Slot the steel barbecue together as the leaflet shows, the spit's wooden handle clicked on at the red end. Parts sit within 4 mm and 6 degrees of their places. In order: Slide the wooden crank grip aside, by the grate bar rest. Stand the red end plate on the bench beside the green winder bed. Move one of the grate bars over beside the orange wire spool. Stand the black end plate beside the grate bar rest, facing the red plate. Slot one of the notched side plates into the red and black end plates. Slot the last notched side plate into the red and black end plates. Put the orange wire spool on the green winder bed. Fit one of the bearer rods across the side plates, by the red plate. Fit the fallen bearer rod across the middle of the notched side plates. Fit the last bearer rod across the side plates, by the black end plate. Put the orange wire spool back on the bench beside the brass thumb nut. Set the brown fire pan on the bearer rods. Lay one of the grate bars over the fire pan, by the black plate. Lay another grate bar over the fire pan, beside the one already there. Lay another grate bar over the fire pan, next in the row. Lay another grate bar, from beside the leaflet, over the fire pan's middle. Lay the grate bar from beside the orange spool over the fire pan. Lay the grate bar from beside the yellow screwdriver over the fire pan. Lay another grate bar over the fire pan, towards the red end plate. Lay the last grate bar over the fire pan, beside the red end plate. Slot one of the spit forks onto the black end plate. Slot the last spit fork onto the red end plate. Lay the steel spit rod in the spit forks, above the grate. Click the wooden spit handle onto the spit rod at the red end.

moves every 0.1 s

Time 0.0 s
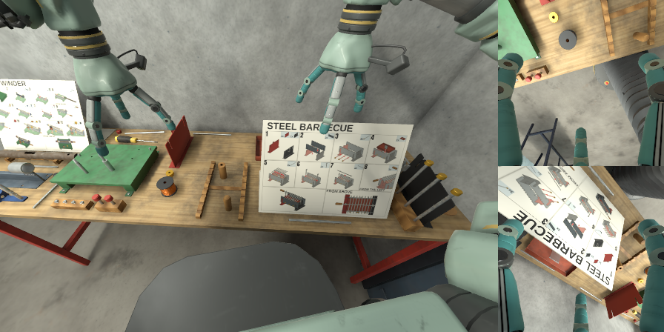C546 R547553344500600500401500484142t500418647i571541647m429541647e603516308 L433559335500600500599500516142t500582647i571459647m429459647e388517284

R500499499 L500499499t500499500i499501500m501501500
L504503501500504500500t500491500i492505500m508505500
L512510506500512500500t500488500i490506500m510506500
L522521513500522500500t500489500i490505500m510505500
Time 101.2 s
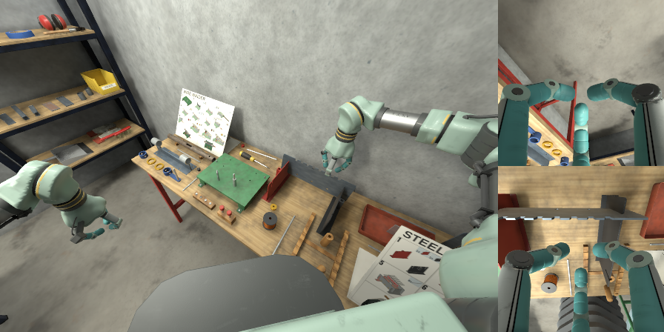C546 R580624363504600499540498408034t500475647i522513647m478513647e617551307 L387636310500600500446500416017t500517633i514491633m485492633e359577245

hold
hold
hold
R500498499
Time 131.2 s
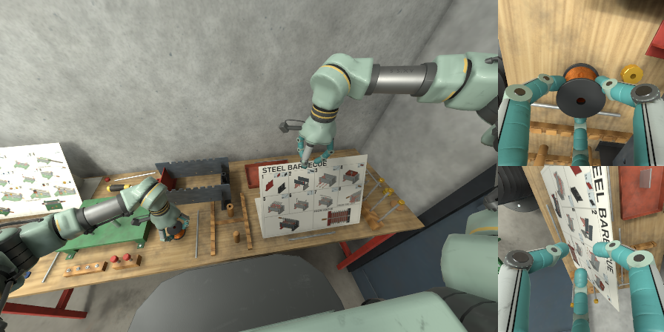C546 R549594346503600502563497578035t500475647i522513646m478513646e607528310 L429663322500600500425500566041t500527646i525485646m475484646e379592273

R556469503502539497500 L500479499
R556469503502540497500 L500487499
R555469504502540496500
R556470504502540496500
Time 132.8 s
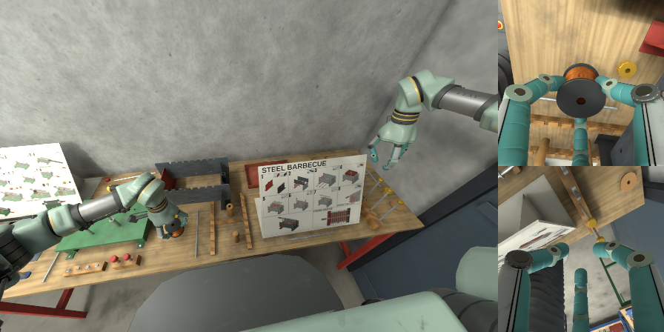C546 R620609355511598484560480423035t500474647i522513646m478513646e625541295 L428659322500600500425500566041t500527646i524485646m475485646e377589274

R528529505500522498500
R516516502500513498500
hold
hold
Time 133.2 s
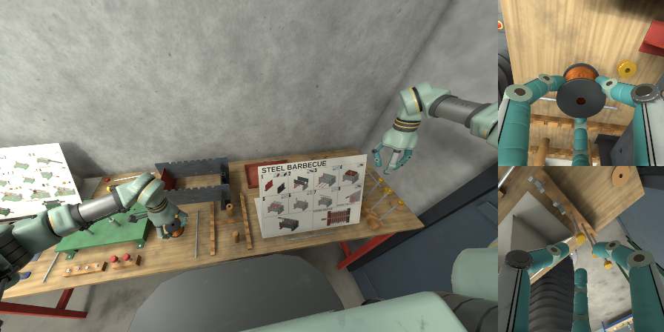C546 R626615356510598481547479414035t500475647i522513646m478513646e624545297 L428659322500600500425500566041t500527646i524485646m475485646e377589274

hold
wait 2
R499498499
R498498499 L499499499t500476489i473519483m527519484
hold
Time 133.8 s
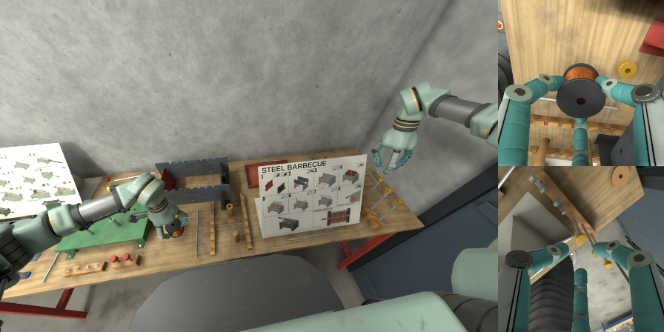C546 R626615357511598482547479414035t500475647i522513646m478513646e624545297 L428659322500600500425500566041t500527646i524485646m475485646e377589274

hold
hold
hold
R501507497
R503518496501501501500
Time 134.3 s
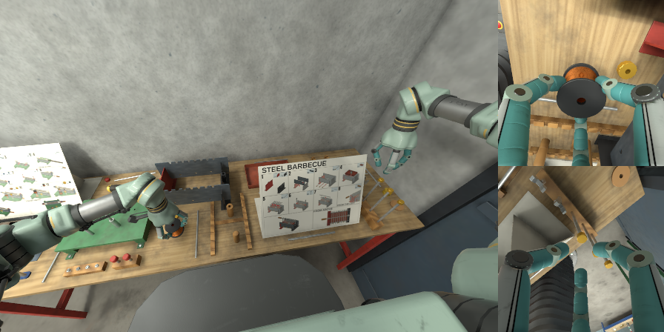C546 R626615357511598482547479414035t500475647i522513646m478513646e624545297 L428659322500600500425500566041t500527646i524485646m474485646e377589274

R504530493
R504534492
R503529492
R502520494
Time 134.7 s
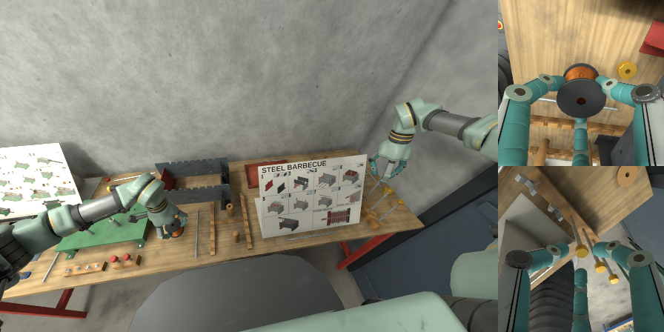C546 R627627355510598482547480414035t500475647i522513646m478513646e625551296 L428659322500600500425500566041t500527646i524485646m474485646e377589274

R500509496
hold
hold
hold
Rt500504500i497498500m503498500
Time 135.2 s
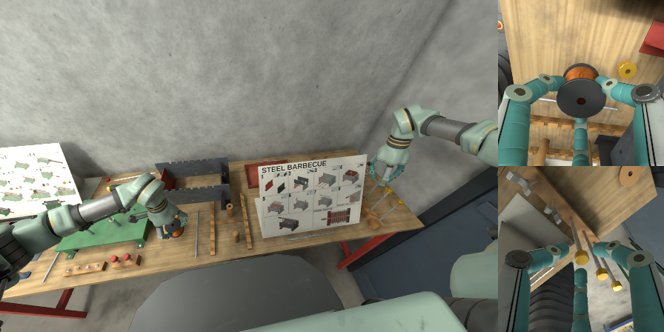C546 R627630354510598482547480414035t500475647i522513646m478513646e625552296 L428659322500600500425500566041t500527646i524485646m474485646e377589274

Rt500505500i496498500m504498500 Li474520484m527520484
Rt500505500i496498500
Rt500505500i496498500m504498500
Rt500505500i496498500m504498500
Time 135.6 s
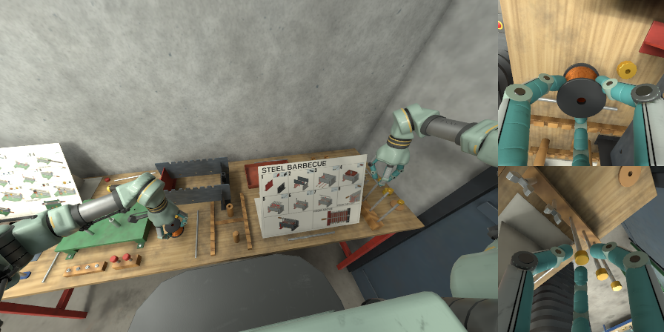C546 R627630354510598482547480414026t500480647i518510646m482511646e625552296 L428659322500600500425500566041t500528646i525486646m475485646e377589274

Rt500505500i496498500
Rt500505500i496498500m504498500
Rt500505500i496498500m504498500
Rt500505500i496498500m504498500
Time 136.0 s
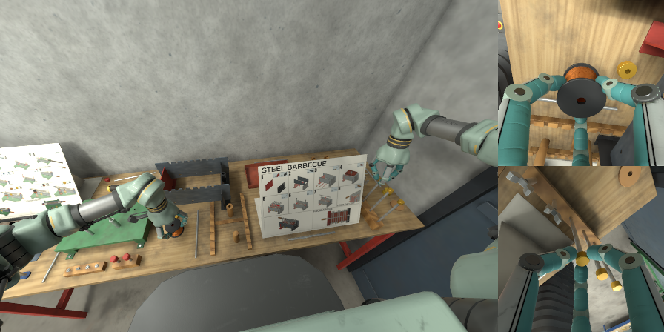C546 R627629354510598482547480414016t500486647i515509647m485509647e625552296 L428659322500600500425500566041t500528646i525486646m475485646e377589274

Rt500506497i491495496m508495496
Rt500519488i475485482m524485482
Rt500530477i463478464m537478465
Rt500532475i461477460m539478461
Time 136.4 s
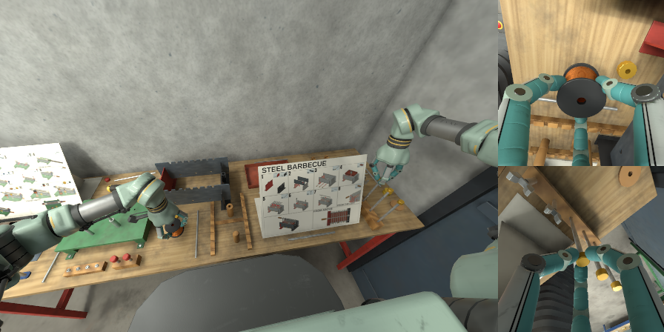C546 R627630354510598482547480414011t500489645i513507646m487507646e625552296 L428659322500600500425500566041t500528646i525486646m475485646e377589274

Ri461478461
Rt500529478i460483463m538477461
Rt500521484i466489470m531481469
hold
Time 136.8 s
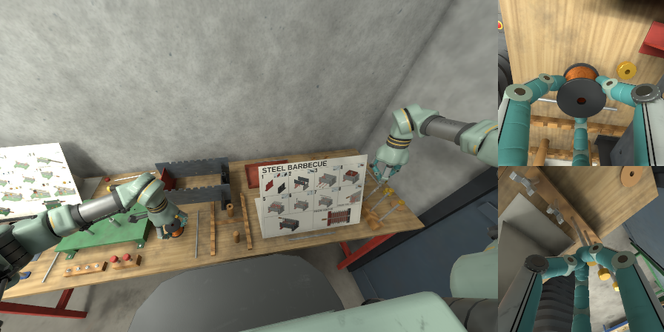C546 R627630354509598482547480414000t500498640i509497641m494505642e626552296 L428659322500600500425500566041t500528646i525486646m475485646e378589274

Rt500492507i500509506m492503505
Rt500483507i508512506m489505505
Rt500478505i513515504m484508503
hold
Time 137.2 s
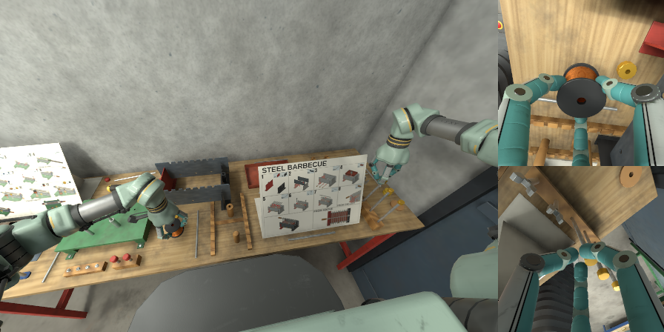C546 R627629354510598483547480414017t500483646i515501645m485508646e626552296 L428659322500600500425500566041t500528646i525486646m475485646e377589274

Ri510513501m493504500
Ri504505500 Lm526520484
Ri500502500
hold
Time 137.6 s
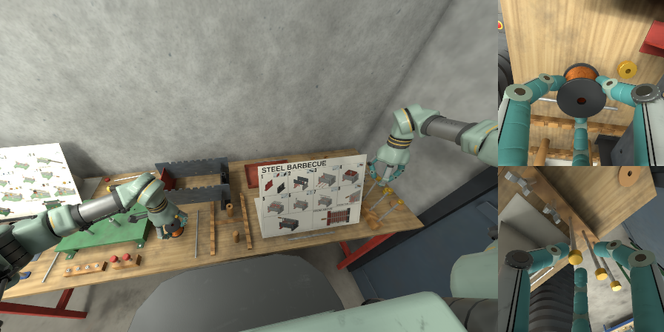C546 R627629354509598482547480414035t500475646i523513646m479512646e625552296 L428659322500600500425500566041t500528646i525486646m475485646e377589274

R498494500
R498488501
R498481502
R497477502
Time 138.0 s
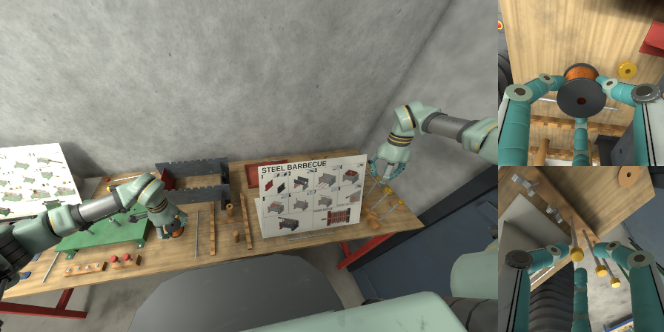C546 R627627355510598482547480414035t500475646i522513646m478512646e625551296 L428659322500600500425500566041t500528646i525486646m475485646e377589274

R497475502
R496474502
R497475503
R497477502
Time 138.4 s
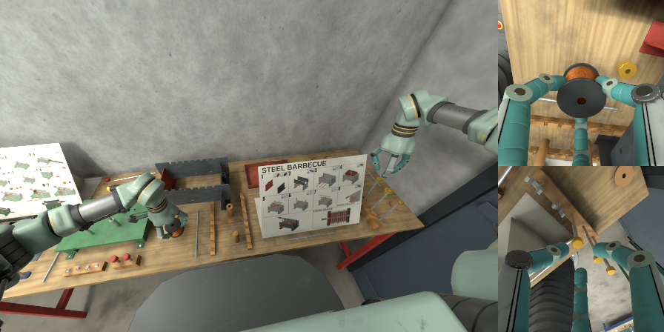C546 R626618356510598482547480414035t500475646i522513646m478512646e625547297 L428659322500600500425500566041t500528646i525486646m475485646e377589274

R498484501
hold
hold
hold
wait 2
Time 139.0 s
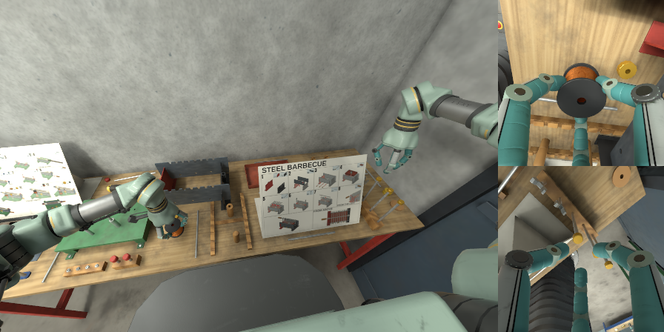C546 R626615357510598482547480414035t500475646i522513646m478512646e624545297 L428659322500600500425500566041t500528646i525486646m475485646e377589274

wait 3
R498508498
R498519498500499499500
R499531496
R500534495
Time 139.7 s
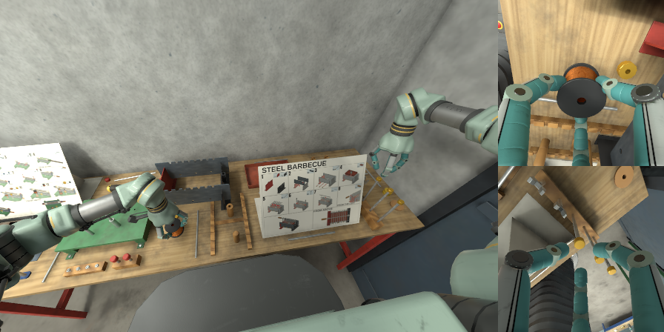C546 R626621357510598482547479414035t500475646i522513646m478512646e624548298 L428659322500600500425500566041t500528646i525486646m475485646e377589274

R501529494
R501519494
R500509496
R499502497
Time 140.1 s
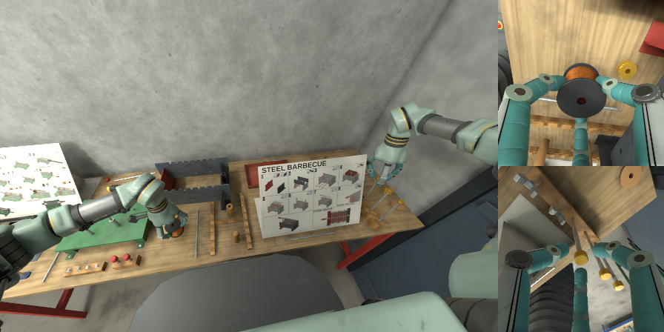C546 R626630355511598482547479414035t500475646i522513646m478512646e624552297 L428659322500600500425500566041t500528646i525486646m475485646e377589274

R499499498
hold
hold
Rt500505500i497498500m504498500
hold
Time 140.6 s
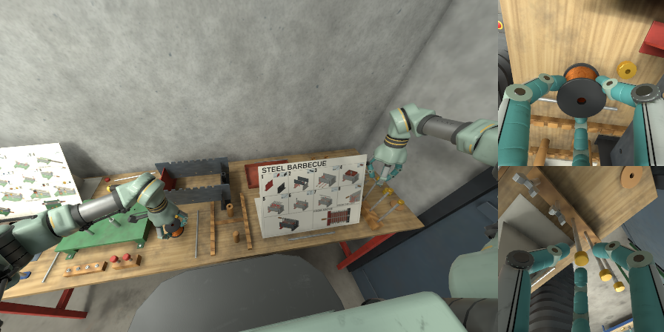C546 R626630355510598482547479414031t500477646i521512646m480512646e625552297 L428659322500600500425500566041t500528646i525486646m475485646e377589274

Rt500505500i497498500
Rt500505500i497498500m504498500
Rt500505500i497498500m504498500
Rt500505500i497498500m504498500 Li475519484m525521484
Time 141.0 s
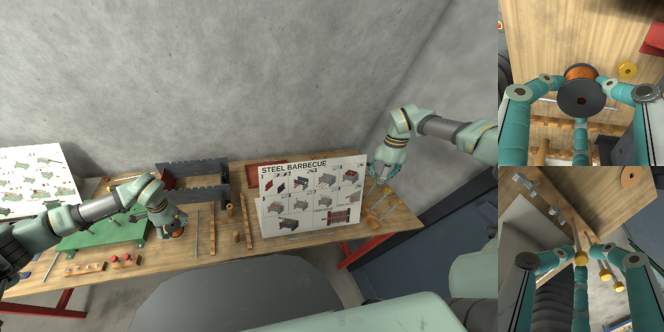C546 R626630355510598482547479414021t500483646i517510646m484509646e625552297 L428659322500600500425500566041t500528646i525486646m475485646e377589274

Rt500505500i496498500m504498500
Rt500505500i496498500m504498500
Rt500505500i496498500m504498500
Rt500506497i492495496m508495496
